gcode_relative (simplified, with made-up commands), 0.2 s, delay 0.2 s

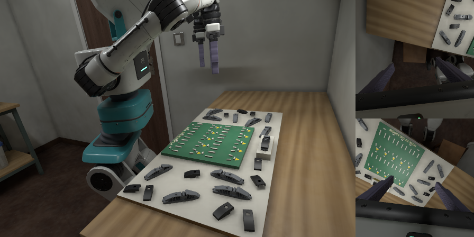R 440 15 281, 0 0 -100, 0 100 0, 128. L 389 382 256, 0 0 -100, 0 -100 0, 128. Base. Camera 400 -868 426, -14 92 -37, 99 11 -12

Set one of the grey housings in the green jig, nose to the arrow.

T1 G91 G1 X-0.2 Y-0.8 Z-0.1
M100 (base) 0.0 0.0 -6.1
